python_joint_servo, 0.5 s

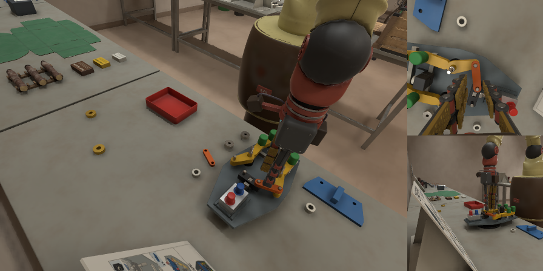R joints -19 27 35 84 0 34 -86, 590 196 117, 0 0 -100, 96 27 0, 29. Torso joints 273. Base. Camera 927 226 504, -60 -39 -70, -61 79 8
arm.servo_j([-0.336, 0.465, 0.609, 1.462, -0.006, 0.600, -1.506])
arm.gripper.move(0.029)
torso.move(0.273)
base.move(0.000, 0.000, 0.000)

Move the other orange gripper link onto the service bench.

arm.servo_j([-0.348, 0.481, 0.609, 1.449, 0.002, 0.596, -1.541])
